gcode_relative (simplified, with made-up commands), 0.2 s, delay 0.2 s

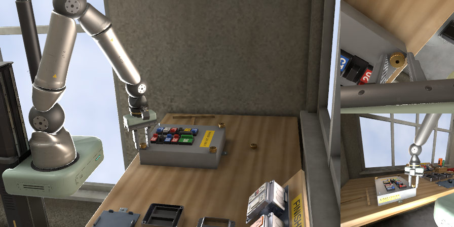R 299 179 78, 0 0 -100, -77 -64 0, 33. Camera 779 -1079 703, -26 90 -36, 97 25 -7

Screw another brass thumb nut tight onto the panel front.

G91 G1 X0.0 Y0.0 Z0.0 A0.0 B0.0 C0.0 S0.1
